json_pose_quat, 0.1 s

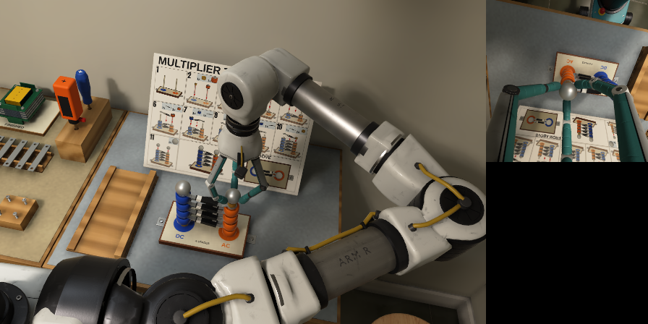R 416 -241 159, 0 0 -100, 40 92 0, 29, tips 0 -19 199, 19 10 199, -19 10 199. Base. Camera -137 -253 870, 68 0 -74, 10 -99 9
{"arm": {"position": [0.416, -0.241, 0.159], "rotation": [0.002, 0.205, 0.979, 0.000], "gripper": 0.029, "thumb": [0.000, -0.019, 0.199], "index": [0.019, 0.010, 0.199], "middle": [-0.019, 0.010, 0.199]}, "base": [0.000, 0.000, 0.000]}

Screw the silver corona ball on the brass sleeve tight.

{"arm": {"rotation": [0.002, 0.233, 0.972, 0.000], "gripper": 0.030, "thumb": [0.000, -0.020, 0.199], "index": [0.020, 0.011, 0.199], "middle": [-0.020, 0.011, 0.199]}}
